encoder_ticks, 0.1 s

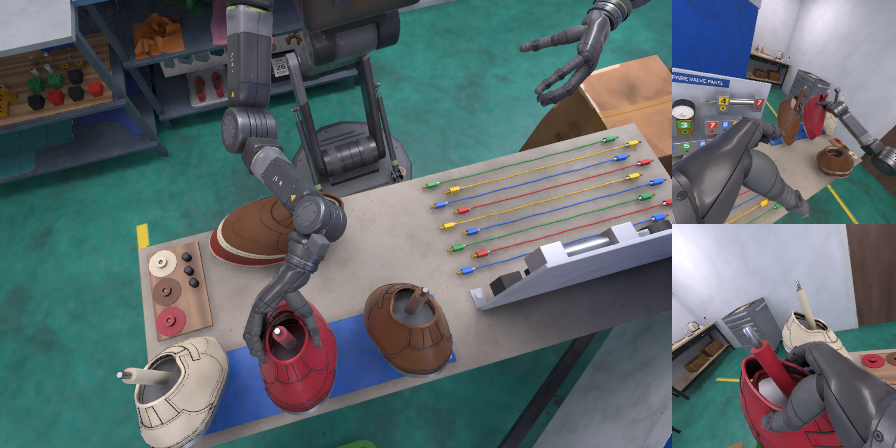R joints 49 21 -26 71 -24 -73 131, 709 -382 282, 88 -8 -47, -7 -100 4, 75, tips 17 -1 124, 22 87 126, 5 90 126, -12 104 123, -28 92 108. L joints 32 81 -26 116 130 -45 17, 391 218 378, -19 -83 -53, -96 26 -7, 96, tips 16 12 123, 21 -102 125, 3 -106 126, -13 -107 122, -27 -102 104. Torso joints 339. Base. Camera 808 -312 993, -37 10 -92, 33 94 -2
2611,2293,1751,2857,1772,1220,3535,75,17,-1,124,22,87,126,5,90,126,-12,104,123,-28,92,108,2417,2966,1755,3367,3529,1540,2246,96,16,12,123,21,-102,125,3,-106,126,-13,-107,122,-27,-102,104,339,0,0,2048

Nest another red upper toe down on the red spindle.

2595,2289,1751,2841,1758,1245,3567,63,15,28,123,21,73,126,4,79,125,-12,103,123,-28,90,109,2420,2964,1754,3366,3526,1538,2249,96,15,12,123,21,-105,125,3,-106,126,-13,-106,122,-28,-104,102,338,0,0,2048
